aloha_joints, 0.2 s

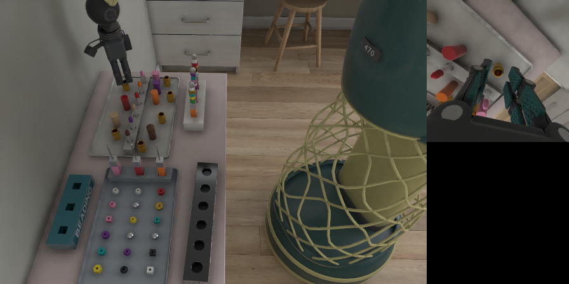R joints 127 34 6 101 -49 -33 19, 709 -439 71, -1 0 -100, 1 -100 0, 33. Torso joints 672. Camera 716 446 796, -20 -57 -79, -94 34 0
[2.218, 0.588, 0.099, 1.758, -0.863, -0.582, 0.337, 0.30, 0.672]

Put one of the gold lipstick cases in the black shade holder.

[2.181, 0.581, 0.099, 1.745, -0.865, -0.553, 0.339, 0.30, 0.672]
